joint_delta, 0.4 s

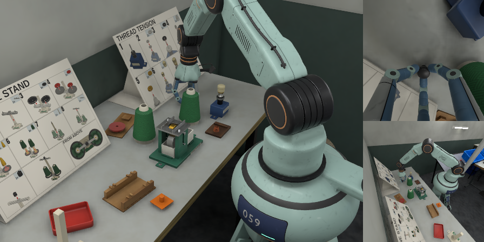R joints 112 59 79 11 44 -146, -261 -559 27, 0 -1 -100, 90 44 -1, 23, tips 0 -19 148, 17 10 148, -17 10 148. Torso joints 277. Base. Camera 806 410 808, -63 -58 -52, -69 72 3

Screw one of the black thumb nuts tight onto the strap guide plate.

R501488503498509501484t500507495i490494493m510494493
